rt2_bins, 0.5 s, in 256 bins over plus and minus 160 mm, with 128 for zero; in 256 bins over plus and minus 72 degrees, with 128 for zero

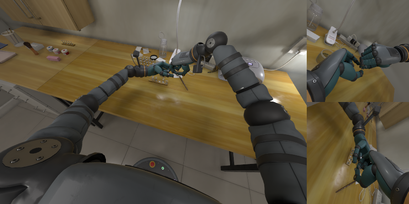R 562 34 859, 21 -3 -98, 18 98 0, 0, tips 17 36 107, 19 52 108, 6 43 73, -10 40 65, -21 39 58. L 561 58 861, -17 -98 -14, -98 17 1, 10, tips 16 -28 124, 15 -64 125, 6 -43 74, -10 -40 66, -21 -39 60. Camera 124 23 1222, 53 17 -83, 31 -95 0

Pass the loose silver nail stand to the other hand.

0 128 128 128 128 128 129 255 128 128 128 128 128 128 128 128 128 128 128 128 128 128 128 128 125 127 128 128 128 228 128 128 128 128 128 128 128 128 128 128 128 128 128 128 128
